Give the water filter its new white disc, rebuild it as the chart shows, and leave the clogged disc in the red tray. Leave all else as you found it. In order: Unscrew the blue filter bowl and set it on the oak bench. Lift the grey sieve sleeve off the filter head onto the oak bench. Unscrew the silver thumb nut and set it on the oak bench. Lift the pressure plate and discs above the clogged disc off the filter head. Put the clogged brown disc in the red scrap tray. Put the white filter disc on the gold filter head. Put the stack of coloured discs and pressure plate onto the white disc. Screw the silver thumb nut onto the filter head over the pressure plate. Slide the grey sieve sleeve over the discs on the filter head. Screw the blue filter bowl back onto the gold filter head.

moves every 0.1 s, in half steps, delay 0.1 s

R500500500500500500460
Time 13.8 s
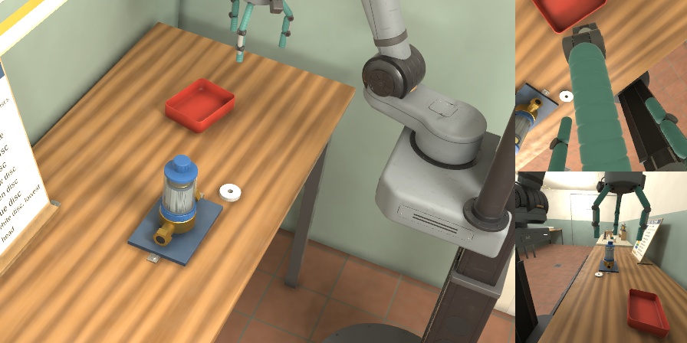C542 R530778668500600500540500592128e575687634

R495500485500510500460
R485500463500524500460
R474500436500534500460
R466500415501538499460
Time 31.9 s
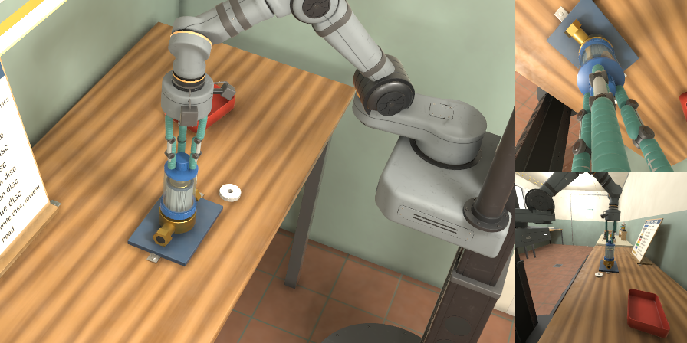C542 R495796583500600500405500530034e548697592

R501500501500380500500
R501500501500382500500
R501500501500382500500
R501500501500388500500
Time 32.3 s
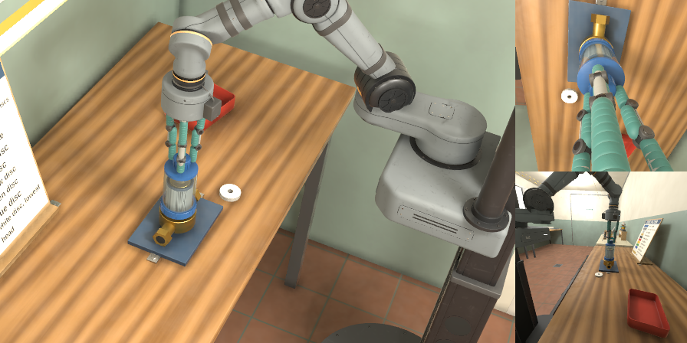C542 R495796583500600500424500435034e548698594

R501500501500428500500
hold
hold
hold
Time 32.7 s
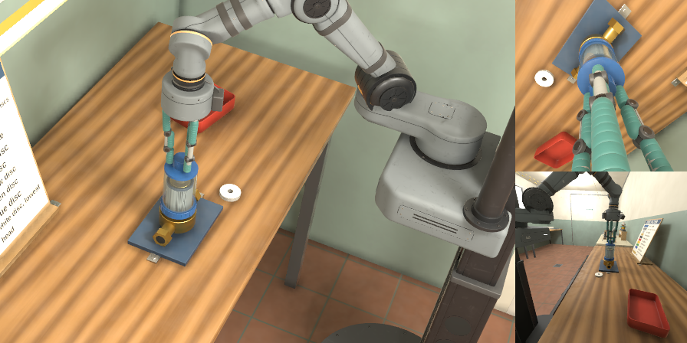C542 R495796583500600500448500415034e548698594

R501500501500504500512
R501500501500514500500
R500500500500552500500
R499498499500592500500
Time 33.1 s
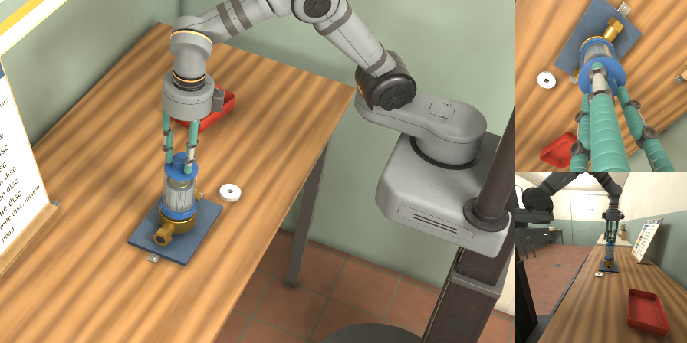C542 R496796584500600500434500425047e548698594

R499500499500612500500
R500500500500618500500
R500500500500620500500
R500500500500620500500
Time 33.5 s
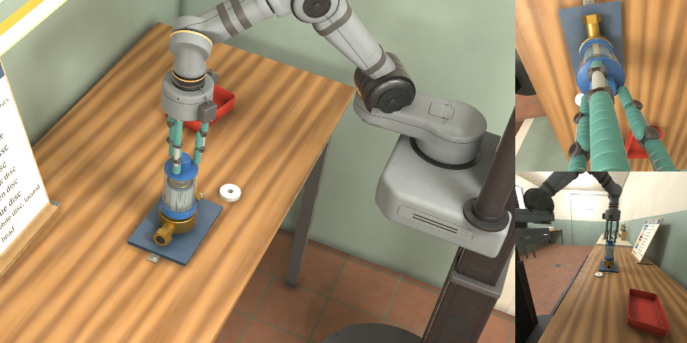C542 R496796584500600500401500490046e548697593

R499500499500620500500
R500500500500620500500
R500500500500620500500
R500500500500618500500
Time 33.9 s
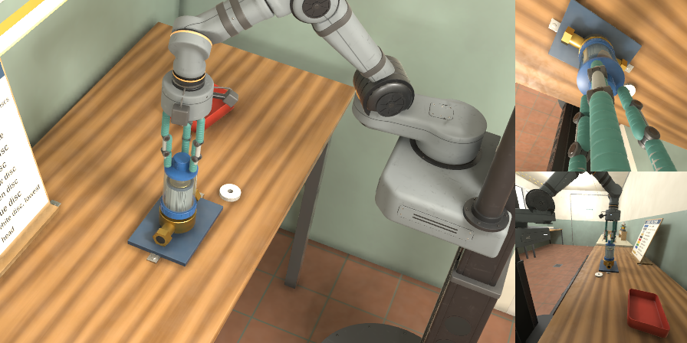C542 R495796584500600500430500572046e548697592

R500500500500618500500
R500500500500620500500
R500500500500620500500
R500500500500620500500
